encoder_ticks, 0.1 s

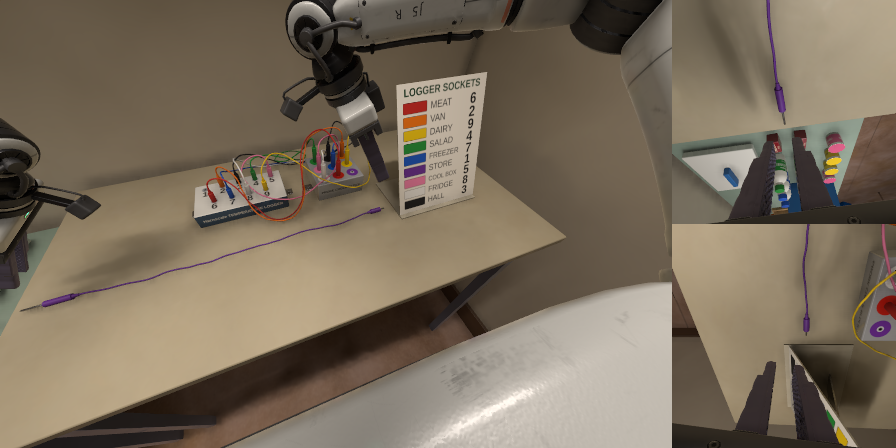R joints 119 25 -116 87 -74 103 -27, 478 -239 1019, -7 -44 -90, 99 -17 0, 21. L joints 111 45 -121 92 -102 100 -47, 501 425 956, -1 60 -80, -100 -1 0, 21. Torso joints 339. Base. Camera 143 -26 1304, 61 -22 -76, -34 -94 0
3405,2331,725,3041,1201,3221,1741,21,3314,2557,677,3092,888,3185,1515,21,339,0,0,2048

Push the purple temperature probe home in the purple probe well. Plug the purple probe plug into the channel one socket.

3374,2286,659,3025,1105,3192,1650,21,3272,2550,666,3086,870,3154,1538,21,338,0,0,2048
